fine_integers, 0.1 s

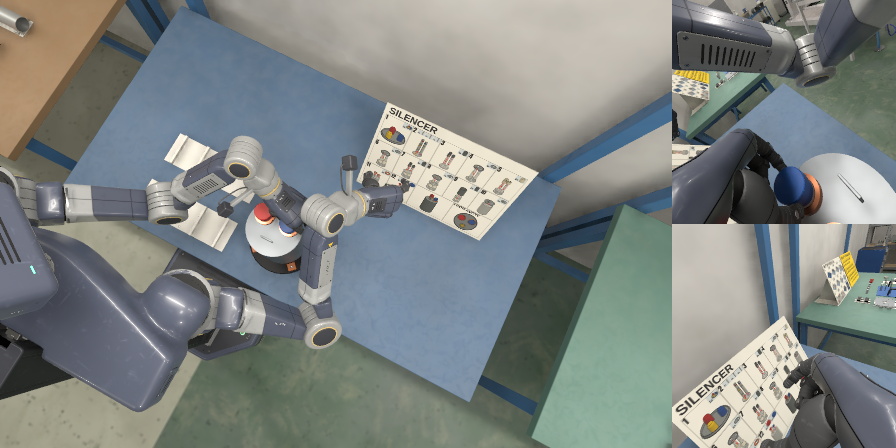R 520 -432 337, 63 17 -76, 26 -96 0, 44, tips 15 7 125, 15 87 126, 6 44 74, -10 40 66, -21 39 60. L 331 -271 265, -8 0 -100, 17 99 -1, 23, tips 15 -19 124, 15 -70 125, 7 -45 63, -10 -43 55, -22 -42 51. Base. Camera 217 -450 1260, 16 8 -98, 46 -89 1
51978,-43221,33658,-28416,-3801,-10458,4377,1451,663,12451,1495,8694,12554,641,4387,7412,-1003,4018,6576,-2144,3892,5957,33086,-27120,26508,-2551,-30513,39,2335,1532,-1901,12443,1494,-6994,12532,653,-4479,6250,-990,-4269,5541,-2210,-4207,5061,0,0,0

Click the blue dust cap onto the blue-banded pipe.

52000,-43236,33641,-28416,-3800,-10457,4314,1467,659,12448,1493,8677,12554,642,4388,7422,-1007,4021,6530,-2073,3904,5905,33087,-27038,25750,-2540,-30509,7,867,1632,-4101,11943,1794,-4994,11932,654,-4453,6314,-1004,-4219,5561,-2174,-4208,5055,4,3,2
